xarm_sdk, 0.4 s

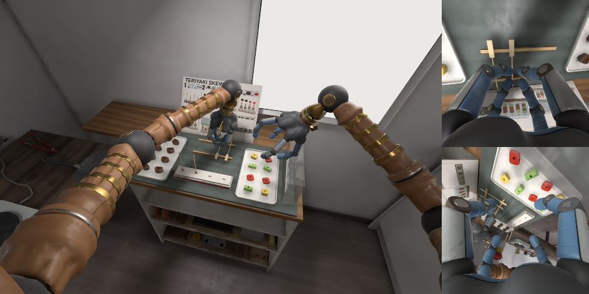R 719 -112 191, 9 54 -84, -95 29 9, 112, tips 0 -66 179, 66 0 179, 0 66 178, -66 0 178. L 839 104 80, 2 17 -99, -61 78 12, 22, tips 0 21 179, 20 0 179, 0 -21 179, -21 0 179. Base. Head 7 45. Camera 120 8 758, 70 9 -71, 12 -99 0
right.set_servo_cartesian([718.8, -111.7, 191.0, 174.2, 32.5, -110.0])
right.set_gripper_position(486)
right.move_thumb(0.0, -65.5, 178.6)
right.move_index(65.8, 0.0, 178.7)
right.move_middle(0.0, 65.8, 178.4)
right.move_ring(-65.8, 0.0, 178.4)
left.set_servo_cartesian([839.2, 104.0, 80.2, 172.9, 6.9, -142.7])
left.set_gripper_position(94)
left.move_thumb(0.0, 20.6, 178.8)
left.move_index(20.4, 0.0, 179.0)
left.move_middle(0.1, -20.6, 179.1)
left.move_ring(-20.8, 0.2, 179.0)
base.move(0.0, 0.0, 0.0)
head.move(7.0, 44.6)

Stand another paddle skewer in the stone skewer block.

right.set_servo_cartesian([718.7, -111.6, 191.1, 174.2, 32.5, -110.0])
right.set_gripper_position(488)
right.move_thumb(0.0, -65.2, 178.6)
right.move_index(66.1, 0.0, 178.4)
right.move_middle(0.0, 66.1, 178.4)
right.move_ring(-66.1, 0.0, 178.4)
left.set_servo_cartesian([842.7, 104.1, 66.4, 172.9, 7.2, -142.6])
left.move_index(20.5, 0.0, 179.0)
left.move_middle(0.1, -20.7, 179.1)
left.move_ring(-20.3, 0.2, 179.0)
base.move(0.0, 0.1, 0.0)
